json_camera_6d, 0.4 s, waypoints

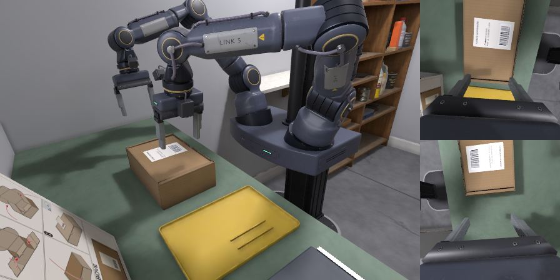R -242 -107 842, 18 95 27, -83 29 -48, 94. L -76 -4 626, -3 86 50, 83 -26 50, 87. Base. Camera 1205, -6 -90 -43
{"right": {"position": [-0.242, -0.107, 0.842], "rotation": [0.532, 0.136, -0.836, -0.828, 0.292, -0.479], "gripper": 0.094}, "left": {"position": [-0.076, -0.004, 0.626], "rotation": [-0.558, -0.430, 0.710, 0.829, -0.260, 0.495], "gripper": 0.087}, "base": [0.000, 0.000, 0.000]}

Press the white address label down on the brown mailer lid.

{"right": {"position": [-0.242, -0.107, 0.842], "rotation": [0.532, 0.137, -0.836, -0.828, 0.292, -0.479], "gripper": 0.094}, "left": {"position": [-0.032, 0.016, 0.556], "rotation": [-0.560, -0.499, 0.661, 0.827, -0.291, 0.481], "gripper": 0.095}, "base": [0.000, 0.000, 0.001]}
